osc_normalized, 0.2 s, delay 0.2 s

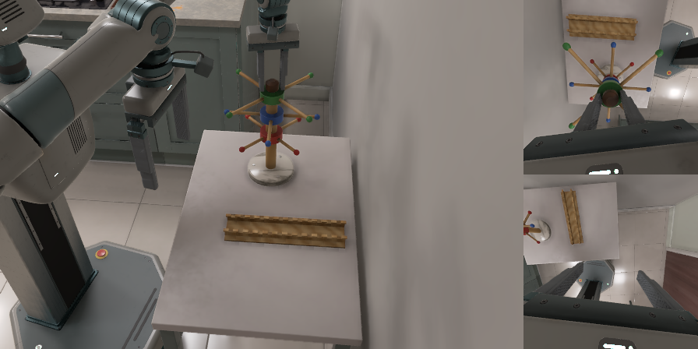R 498 -155 483, 0 0 -100, 0 -100 0, 128. L 545 357 318, 0 0 -100, -91 -42 0, 45. Base. Camera 861 -749 1082, -22 69 -69, 95 30 0

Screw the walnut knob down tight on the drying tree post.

[0.000, 0.000, 0.000, 0.000, 0.000, 0.000, -1.00, 0.002, 0.004, 0.000, -0.010, -0.006, 0.004, 1.00, 0.000, 0.000, 0.000]
